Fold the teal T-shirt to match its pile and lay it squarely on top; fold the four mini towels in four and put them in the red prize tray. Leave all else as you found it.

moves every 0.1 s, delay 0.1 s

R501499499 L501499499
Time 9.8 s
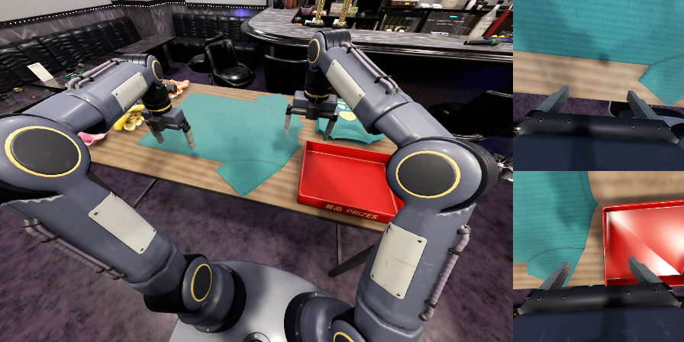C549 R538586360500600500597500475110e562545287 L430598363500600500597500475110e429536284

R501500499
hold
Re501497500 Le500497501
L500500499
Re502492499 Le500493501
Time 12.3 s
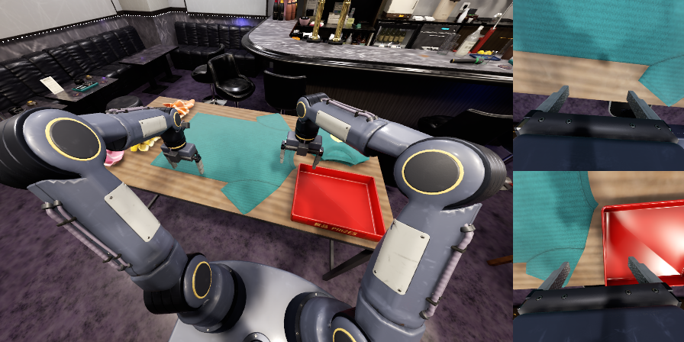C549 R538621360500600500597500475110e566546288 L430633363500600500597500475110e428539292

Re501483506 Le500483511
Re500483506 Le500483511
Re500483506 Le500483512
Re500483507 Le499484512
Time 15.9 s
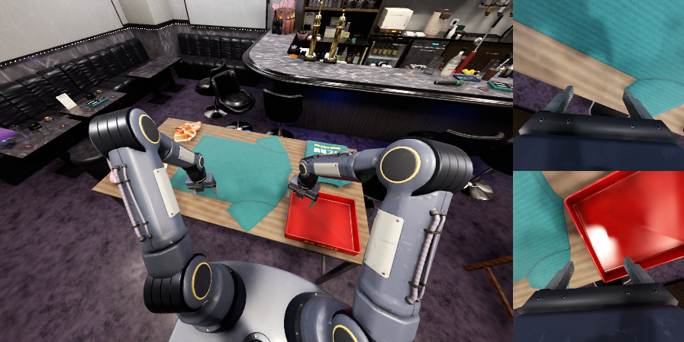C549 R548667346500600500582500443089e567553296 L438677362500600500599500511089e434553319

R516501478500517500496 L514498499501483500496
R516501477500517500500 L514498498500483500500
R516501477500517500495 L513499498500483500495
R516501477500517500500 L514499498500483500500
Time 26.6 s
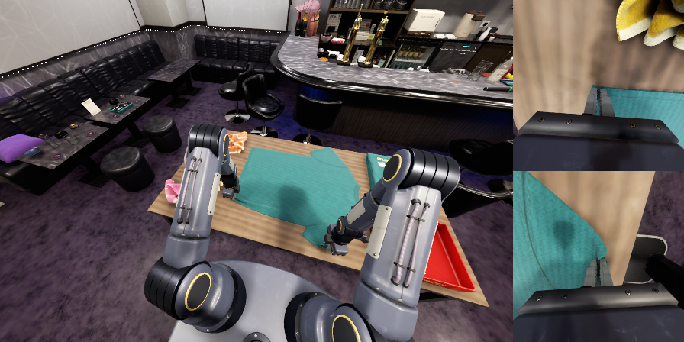C549 R580703308500600500494500400005e580566304 L467703372500600500526500596006e467574337

hold
hold
hold
hold
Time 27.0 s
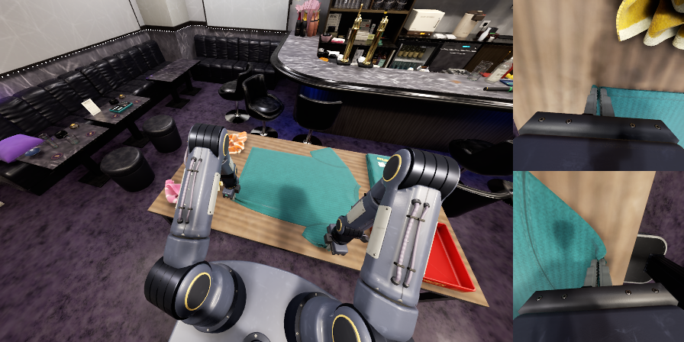C549 R580703309500600500494500400003e580566304 L467703373500600500526500596006e467574338

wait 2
R500496500 L500500500
R500491500 L500498500
R500483501501501499500 L500496500
R501478503501502499500 L500493500
R501475506500503500500 L500492501500500499500
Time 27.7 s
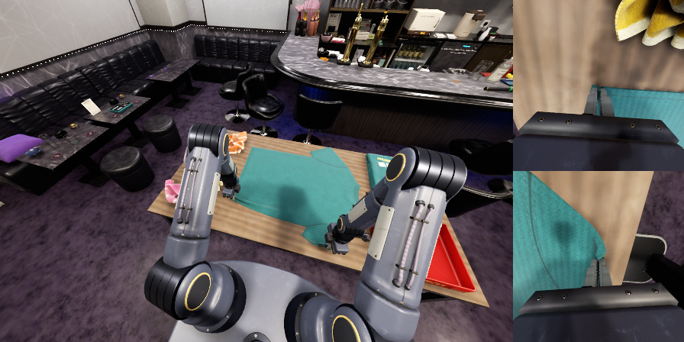C549 R580700309500600500493500400003e579563301 L467702372500600500526500596005e467573337

R502475507500503500500 L500492501500500499495
R502475510500503500500 L500493502
R503477511 L501493502
R504479513500502500500 L501493504
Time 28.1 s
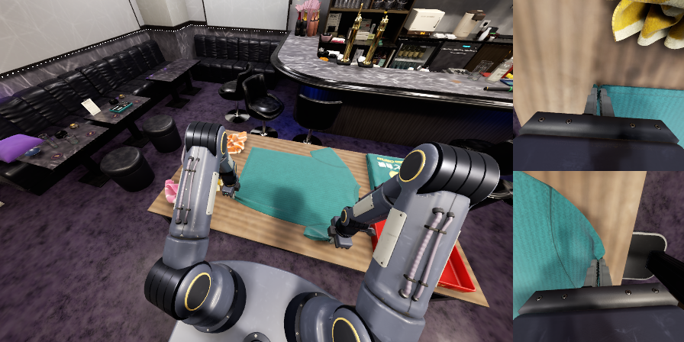C549 R581690312500600500489500401003e577555294 L467699373501600500527500596005e466572336

R504480515500502500500 L501493504
R504482516500503500500 L501493505
R505483518 L501493505
R505484518498502500500 L502494505498500501500
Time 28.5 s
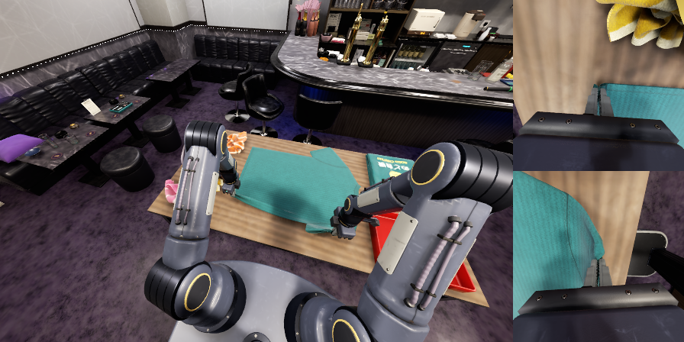C549 R582681318500600500486500401003e576550289 L467697375501600500526500596004e467570335

R505484518496502501500 L502494504496500501500
R505486518495503501500 L502495504495500501500
R505487519495503501500 L501495504495500501500
R505488520495502501500 L501496504495500502500
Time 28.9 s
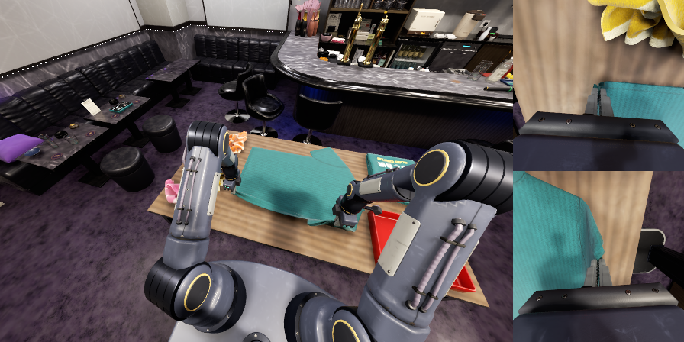C549 R585675326499600496483496402003e576549288 L468695377500600495527505596004e468571335

R505489521495502501500 L501496504495500502500
R506491521495502501500 L501496504495500501500
R506492521495502501500 L501496505495500501500
R506494521496502501500 L501497505495500501500
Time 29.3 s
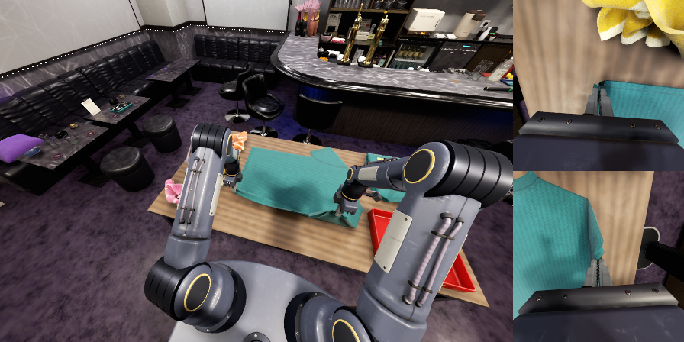C549 R587671335498599488480488403003e575552292 L469693379497599488526512596004e469574337

R506494522496502501500e504516515 L501497505496500501500
R506495522495502501500e504518516 L501497505496500501500
R506495521495502501500 L501498505496500502500
R505497517496502500500 L501498504496500501500
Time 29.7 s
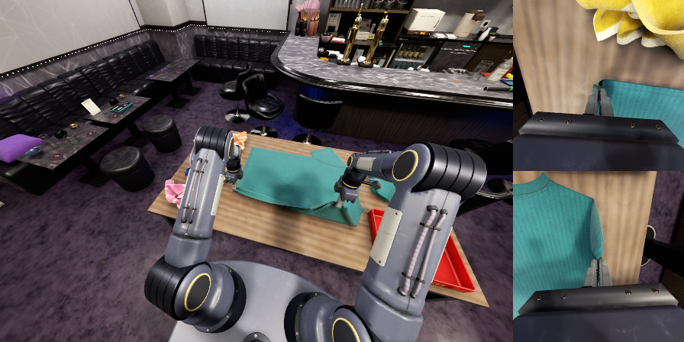C549 R590669344496598482478481404003e577558298 L469692382496598482526519595004e470577338

R504498512 L501499502497500501500
R502499506499501500500
hold
hold
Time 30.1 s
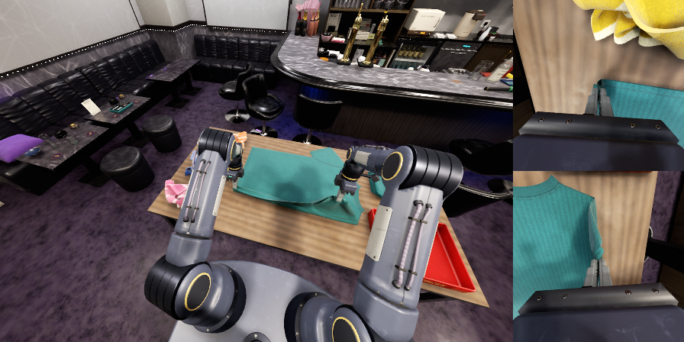C549 R591668349495597478476477406003e577563302 L470692383494597478526523594004e471580339

R499499499
hold
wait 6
R500499498 L499499498 B501500500
R499499497 L499499497 B502500500
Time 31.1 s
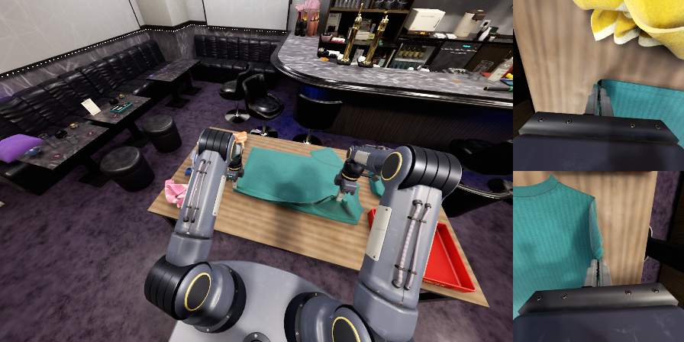C549 R591668350495597478476477406003e577563302 L470692383494597478526523594004e471580339

R499499496 L499499496 B504500500
R499500494 L499499495 B505500500
R499500493 L498499493 B506500500
R498499492 L498499492 B507500500
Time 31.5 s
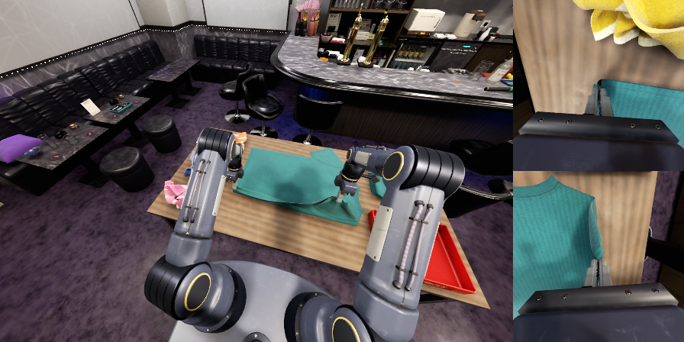C549 R591668348495597478476477406003e576562301 L469692382494597478526523594004e471579339

R497499490 L497499491 B509500500
R497499490 L497500490 B510500500
R497500489 L497500489 B511500500
R497499487 L497499487 B512500500
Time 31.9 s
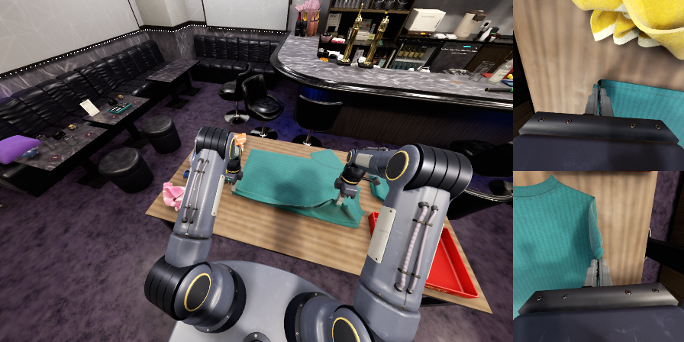C549 R590668345495597478476477406003e576560299 L468692378494597478526523594004e471577337

R497499486 L497499486 B513500500
R497499486 L496499486 B513500500
R496499485 L496499486 B514500501
R496499485 L496499485 B515500501
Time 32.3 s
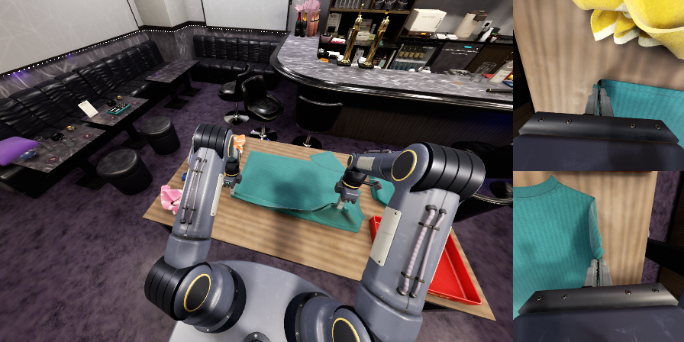C549 R589668339495597478476477406003e576557296 L467692373494597478526523594004e470574336

R495499484 L496500484 B516500500
R496500483 L496499483 B516500500
R496499483 L496499482 B517500500
R495499482 L495499482 B518500500
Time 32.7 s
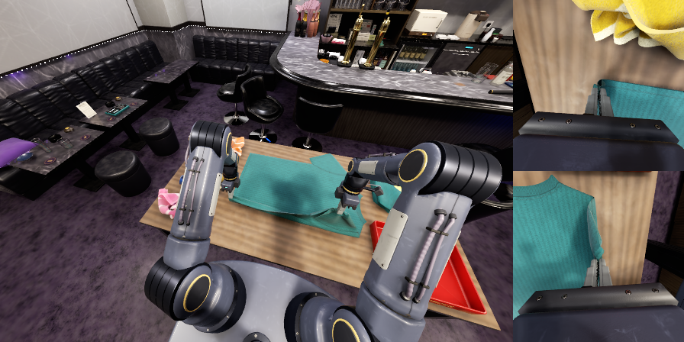C549 R587668333495597478476477406003e576554293 L466692367494597478526523594004e469571334

R495499482 L495499482 B518500500
R495499482 L495499483 B518500500
R496499481 L495499481499500500500 B518500500
R496499482 L495499482 B518500500
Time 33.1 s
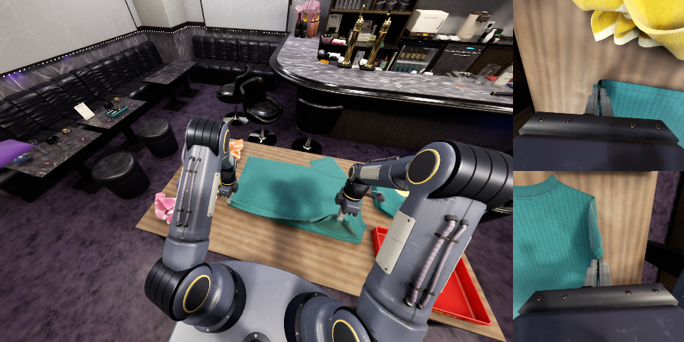C549 R585668326495597478476477406003e575551289 L464692360494597478526523594004e469567332

R495500481 L495499481 B518500501
R495499482 L496500482 B518500501
R495499482 L496500482 B518500500
R496499483 L496499483 B517500500
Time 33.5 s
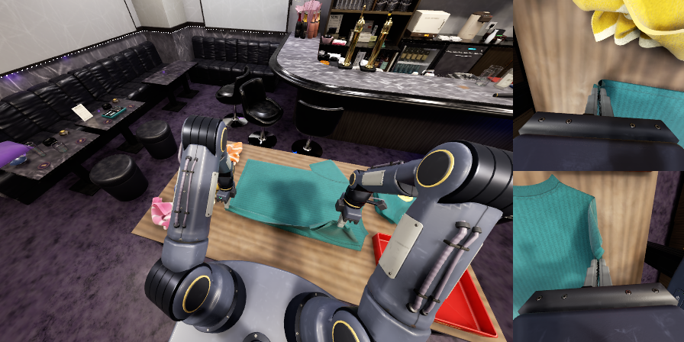C549 R583668319495597478476477406003e575548286 L462692353495597477526523594004e468565330

R496500484 L495499484 B516500500
R496499484 L496499484 B516500500
R496499484 L496499484 B516500500
R496500485 L496500485 B515500500
